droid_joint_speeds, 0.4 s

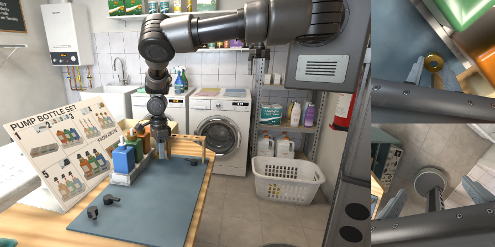R joints 135 53 -129 139 -71 16 -166, 370 -350 331, -1 0 -100, -42 -91 0, 110. L joints 87 24 -129 80 -49 3 -156, 556 267 48, 0 0 -100, 83 -55 1, 35. Torso joints 875. Base. Camera -2 883 453, 54 -78 -32, -82 -57 -1

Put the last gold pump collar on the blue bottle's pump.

[0.00, 0.00, 0.00, -0.01, 0.00, 0.00, 0.00, 0.00, 0.44, 0.13, 0.10, 0.37, -0.31, 0.16, 0.18, 0.79, -0.001, 0.000, 0.000, 0.000]
